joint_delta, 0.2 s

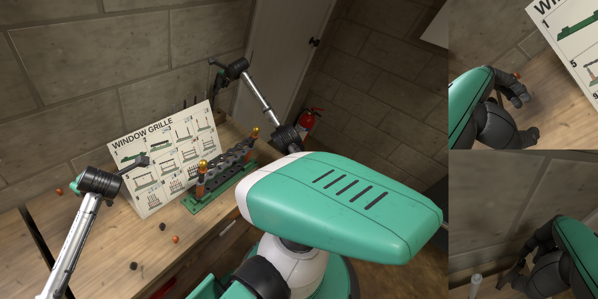R joints 92 36 -34 58 33 -86 48, 736 -399 211, 19 19 -96, 73 -68 1, 12, tips 15 28 124, 15 66 125, 6 43 74, -10 40 66, -21 39 60. L joints 135 69 -98 118 81 -78 51, 524 235 214, 1 -1 -100, -100 1 -1, 35, tips 15 -22 124, 24 -72 125, 6 -72 125, -10 -40 66, -22 -39 59. Torso joints 156. Base. Camera 98 321 815, 41 -57 -71, -71 -69 15

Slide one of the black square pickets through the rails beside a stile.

R493503502506501501503499t500500500i500500500m500501500r500500500l500500500 Lt500500500i500500500m499499500r500500499l500500500 B500500500
